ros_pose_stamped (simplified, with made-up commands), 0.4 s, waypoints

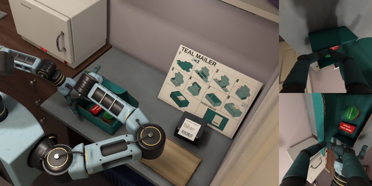R 461 -40 236, 63 35 -70, -74 -1 -67, 0, tips 20 -5 131, 19 8 130, -19 66 131, -19 -66 131. L 442 31 92, 29 -57 -76, 94 1 35, 0, tips 19 10 131, 19 -1 126, -19 -66 131, -19 66 131. Base. Camera -191 -603 1139, 59 32 -74, 55 -83 9
right_pose: {position: {x: 0.4614, y: -0.0402, z: 0.2356}, orientation: {x: -0.698, y: 0.601, z: -0.136, w: 0.365}}
right_gripper: {position: 0.0000}
right_thumb: {thumb_x: 0.0198, thumb_y: -0.0047, thumb_z: 0.1313}
right_index: {index_x: 0.0186, index_y: 0.0082, index_z: 0.1305}
right_middle: {middle_x: -0.0186, middle_y: 0.0662, middle_z: 0.1314}
right_ring: {ring_x: -0.0186, ring_y: -0.0658, ring_z: 0.1314}
left_pose: {position: {x: 0.4417, y: 0.0313, z: 0.0916}, orientation: {x: 0.698, y: 0.628, z: -0.088, w: 0.332}}
left_gripper: {position: 0.0000}
left_thumb: {thumb_x: 0.0185, thumb_y: 0.0100, thumb_z: 0.1313}
left_index: {index_x: 0.0186, index_y: -0.0009, index_z: 0.1259}
left_middle: {middle_x: -0.0186, middle_y: -0.0661, middle_z: 0.1310}
left_ring: {ring_x: -0.0186, ring_y: 0.0659, ring_z: 0.1309}
base: {forward: 0.0000, left: 0.0000, turn_left: 0.000}

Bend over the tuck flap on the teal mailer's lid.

right_pose: {position: {x: 0.4919, y: -0.0404, z: 0.1995}, orientation: {x: -0.698, y: 0.601, z: -0.134, w: 0.365}}
right_thumb: {thumb_x: 0.0187, thumb_y: -0.0044, thumb_z: 0.1280}
right_index: {index_x: 0.0186, index_y: 0.0044, index_z: 0.1285}
left_pose: {position: {x: 0.4443, y: 0.0321, z: 0.0846}, orientation: {x: 0.697, y: 0.631, z: -0.091, w: 0.329}}
left_thumb: {thumb_x: 0.0185, thumb_y: 0.0056, thumb_z: 0.1292}
left_index: {index_x: 0.0186, index_y: -0.0086, index_z: 0.1298}
left_middle: {middle_x: -0.0186, middle_y: -0.0665, middle_z: 0.1311}
left_ring: {ring_x: -0.0186, ring_y: 0.0660, ring_z: 0.1308}
base: {forward: 0.0001, left: -0.0001, turn_left: 0.000}
